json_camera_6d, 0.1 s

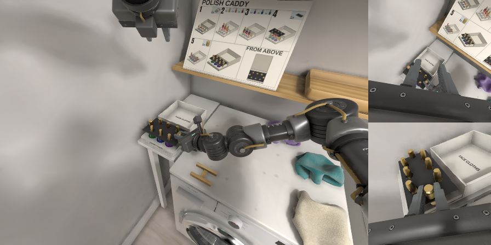R -22 55 680, -60 -12 79, 74 -44 50, 19. L -64 -216 381, 4 -4 100, 100 4 -4, 35. Base. Head -3 41. Camera 558, 0 -75 -66
{"right": {"position": [-0.022, 0.055, 0.680], "rotation": [-0.287, -0.891, -0.352, 0.744, -0.439, 0.505], "gripper": 0.019}, "left": {"position": [-0.064, -0.216, 0.381], "rotation": [0.039, -0.998, -0.044, 0.999, 0.041, -0.036], "gripper": 0.035}, "base": [0.000, 0.000, 0.000], "head": [-0.052, 0.720]}

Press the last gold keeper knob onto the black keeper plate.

{"right": {"position": [-0.021, 0.065, 0.687], "rotation": [-0.311, -0.893, -0.326, 0.738, -0.443, 0.510], "gripper": 0.009}, "left": {"position": [-0.065, -0.217, 0.384], "rotation": [0.039, -0.998, -0.042, 0.999, 0.040, -0.036], "gripper": 0.035}, "base": [0.000, 0.000, 0.000], "head": [-0.051, 0.719]}
